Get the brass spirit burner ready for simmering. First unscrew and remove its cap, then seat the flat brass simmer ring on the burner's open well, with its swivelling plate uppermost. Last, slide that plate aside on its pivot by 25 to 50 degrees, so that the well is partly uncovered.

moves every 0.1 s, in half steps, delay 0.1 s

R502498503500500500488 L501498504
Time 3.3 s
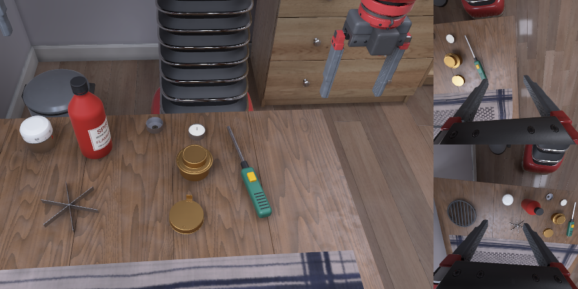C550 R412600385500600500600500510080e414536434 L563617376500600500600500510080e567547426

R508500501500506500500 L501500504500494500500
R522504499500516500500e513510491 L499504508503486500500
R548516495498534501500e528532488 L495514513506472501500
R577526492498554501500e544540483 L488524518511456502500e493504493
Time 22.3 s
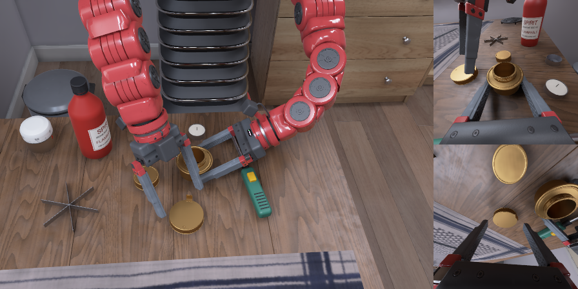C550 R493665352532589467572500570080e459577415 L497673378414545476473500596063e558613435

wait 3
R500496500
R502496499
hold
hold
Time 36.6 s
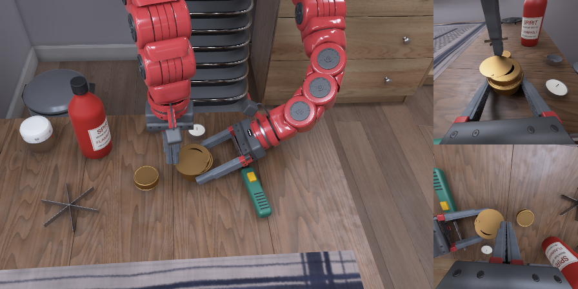C550 R488661373500600500400500491001e470575416 L497673378414545476473500596063e559613435

hold
R501502504
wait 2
R500498503
hold
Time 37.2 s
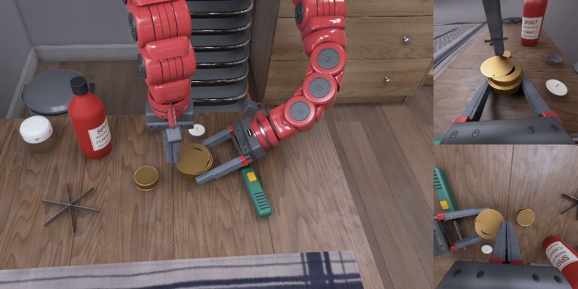C550 R488662373500600500400500491001e470575416 L497673378414545476473500596063e559613435

hold
hold
R500498503500500500517 L499494506500500500517
hold
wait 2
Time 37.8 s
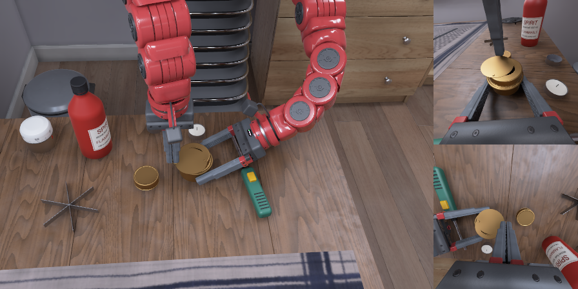C550 R488662373500600500400500491006e470574416 L497673378414545476473500596073e559613435

hold
hold
R500494503 L502494506
R500490503 L507492507e515482494
R501480502 L518486512
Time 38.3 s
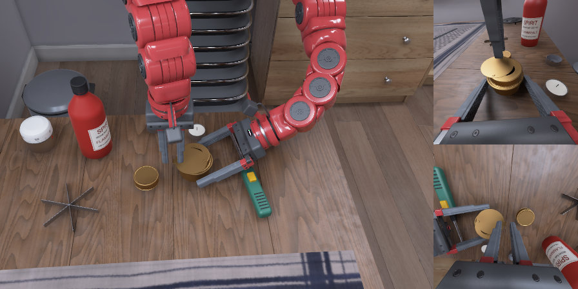C550 R488661373499600500400500491018e470574416 L498673378414545476473500596080e559613435

R501464502 L535476515
R500446503500500500540 L552468517
R494430502500500500540 L560460516
R491422501500500500540 L566450507
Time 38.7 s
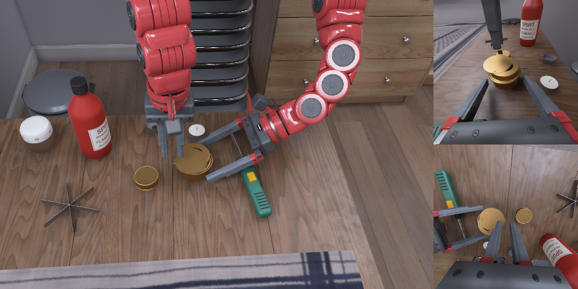C550 R488655373499600500400499491023e469571417 L503669379414545476473500596080e566605432

R489420498500500500540 L567442494
R488428496500500500535 L563438482
R492444499502500499500 L559436473
R494464499 L550444474
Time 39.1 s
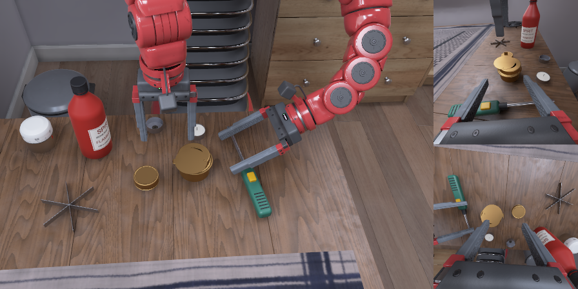C550 R486643372499600500400499491079e467564418 L515661378414545476473500596080e574595430

R497482502 L538458481
L523474491
L510486497
hold
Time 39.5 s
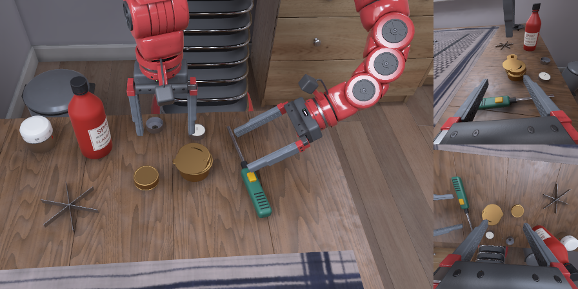C550 R485640372500600500400500491080e466562417 L521654375414545476473500596080e578590429

R500498503
hold
hold
hold
hold
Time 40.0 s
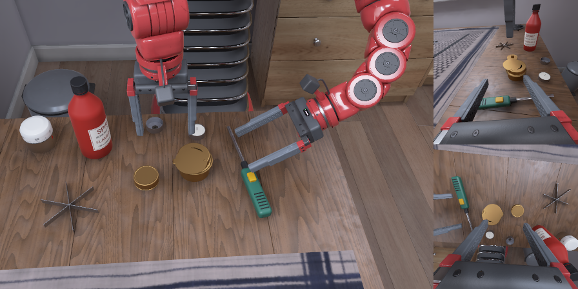C550 R485640372500600500400500491080e466562417 L522654374414545476473500596080e579591429

R498498504 L498494504
L499492506
hold
hold
hold
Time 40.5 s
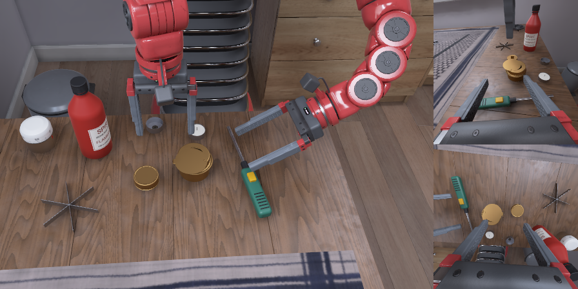C550 R485640372500600500400500491080e466562417 L522653375414545476473500596080e579589429

hold
hold
hold
hold
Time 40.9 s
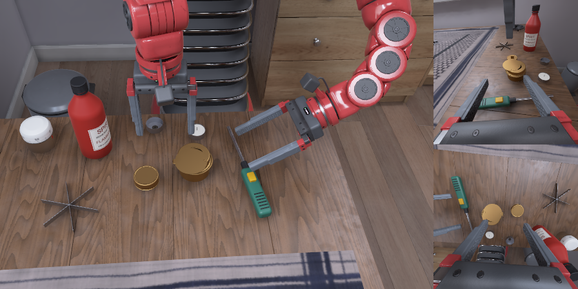C550 R485640372500600500400500491080e466562417 L522653375414545476473500596080e579589429

hold
hold
hold
